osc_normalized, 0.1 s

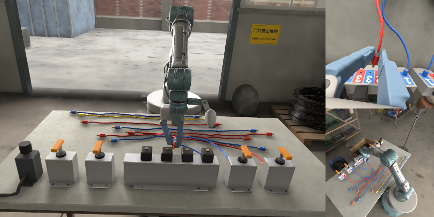R 634 -28 883, 0 3 -100, 18 98 3, 13. Base. Camera 1417 -108 1369, -91 2 -40, 1 100 4

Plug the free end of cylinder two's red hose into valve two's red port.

[0.044, 0.030, -0.056, -0.006, -0.003, 0.077, 1.00, 0.000, 0.000, 0.000]
